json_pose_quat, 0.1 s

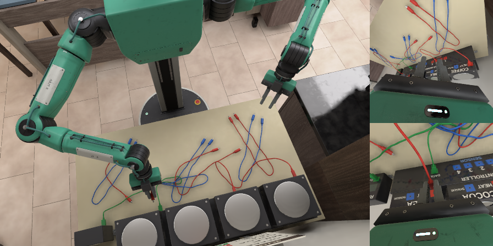R 650 -172 142, 50 0 -87, 0 100 0, 11. L 431 354 259, 35 -36 -86, 72 69 -1, 26. Base. Camera 801 -32 1098, -40 5 -91, 23 97 -4
{"right": {"position": [0.650, -0.172, 0.142], "rotation": [0.259, -0.001, 0.966, 0.001], "gripper": 0.011}, "left": {"position": [0.431, 0.354, 0.259], "rotation": [0.238, 0.377, 0.889, -0.104], "gripper": 0.026}, "base": [0.000, 0.000, 0.000]}

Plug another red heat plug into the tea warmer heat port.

{"right": {"position": [0.653, -0.172, 0.142], "gripper": 0.000}}
